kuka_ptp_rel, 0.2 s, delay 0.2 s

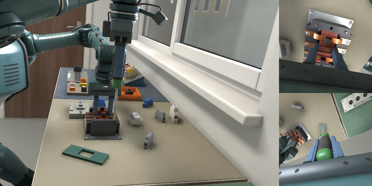R joints 134 46 -105 88 120 -108 -129, 436 -261 271, 0 1 -100, -14 -99 -1, 29. L joints 105 8 -98 91 104 -85 -4, 417 -39 64, 1 2 -100, -100 -8 -1, 35. Torso joints 244. Base. Camera 377 -850 402, 19 94 -29, 98 -16 12

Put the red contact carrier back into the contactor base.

R: GRIP(0.0)
L: PTP_REL {A1 -0.01, A2 0.05, A3 0.02, A4 0.05, A5 0.00, A6 0.04, A7 0.05}
L: GRIP(45.4)
